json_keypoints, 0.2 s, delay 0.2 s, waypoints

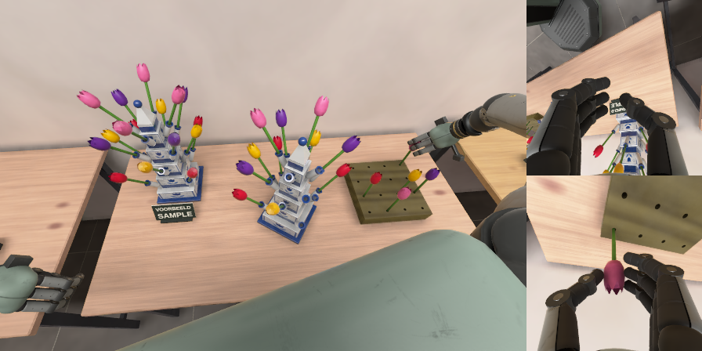R 484 -771 178, 41 5 -91, -10 99 1, 28, tips 0 -24 145, 23 21 146, 0 21 147, -23 20 147. L 349 363 275, 10 -25 -96, 71 70 -10, 14, tips 0 16 145, 23 -15 146, 0 -15 147, -23 -15 147. Base. Head -19 55. Camera 121 -24 832, 54 -18 -82, -32 -95 0
{"right": {"points": [434.3, -777.1, 287.3, 486.0, -795.3, 177.9, 481.2, -747.7, 178.2], "thumb": [0.0, -24.1, 144.6], "index": [23.0, 21.5, 146.3], "middle": [0.0, 21.4, 146.7], "ring": [-23.0, 20.1, 146.7]}, "left": {"points": [336.8, 392.8, 390.7, 360.7, 374.8, 273.3, 336.9, 351.5, 276.8], "thumb": [0.0, 16.5, 145.0], "index": [23.0, -14.6, 146.3], "middle": [0.0, -14.8, 146.6], "ring": [-23.0, -15.3, 146.7]}, "base": [0.0, 0.0, 0.000], "head": [-0.330, 0.967]}

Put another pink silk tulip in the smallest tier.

{"right": {"points": [434.7, -776.6, 288.9, 485.5, -785.7, 179.6, 482.5, -756.4, 179.7], "thumb": [0.0, -20.1, 144.6], "index": [23.0, 17.5, 146.3], "middle": [0.0, 16.4, 146.7], "ring": [-23.0, 15.1, 146.7]}, "left": {"points": [336.7, 393.8, 390.4, 360.8, 375.8, 273.0, 336.6, 352.1, 276.6], "thumb": [0.0, 17.4, 144.1], "index": [23.0, -14.2, 146.5], "middle": [0.0, -15.5, 146.7], "ring": [-23.0, -16.3, 147.4]}, "base": [0.1, 0.1, 0.000]}
